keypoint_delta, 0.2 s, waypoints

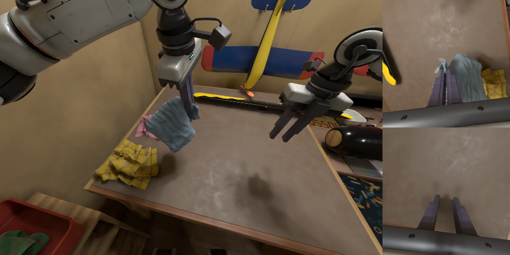R 294 320 281, -8 100 2, 96 8 -27, 30. L -6 227 326, 11 97 23, -36 25 -90, 4. Base. Head 0 45. Camera 1300, 0 71 71, 100 0 0

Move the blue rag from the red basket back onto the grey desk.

R514501498 L526530510514495516512494506 B500500500 E501500
